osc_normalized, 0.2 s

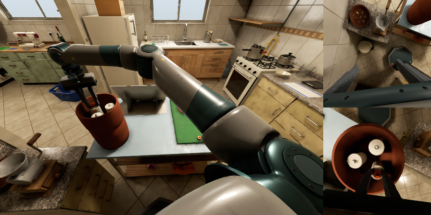R 702 55 293, 0 0 -100, 14 99 0, 36. L 366 484 500, 0 0 -100, 0 -100 0, 128. Base. Head -31 43. Camera 126 -39 688, 63 -38 -68, -51 -86 0

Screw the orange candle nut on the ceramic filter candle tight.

[0.000, 0.000, 0.000, 0.000, 0.000, 0.000, 1.00, 0.000, 0.000, 0.000, 0.000, 0.000, 0.000, -1.00, 0.000, 0.000, 0.000, 0.000, 0.000]
